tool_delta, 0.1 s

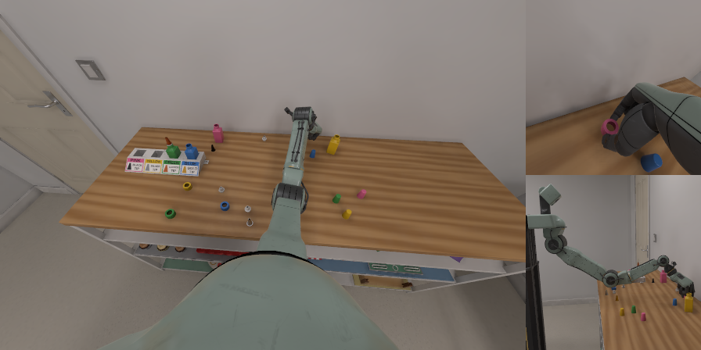R 218 601 750, -14 97 21, 84 0 55, 17, tips 20 30 148, 20 80 150, 8 53 77, -13 50 69. Base. Head 5 50. Camera 638, 0 77 64, 100 0 0

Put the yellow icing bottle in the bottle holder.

R496472494500500500485t500509498i501491498m500501499r500501499 B500500500 E501500
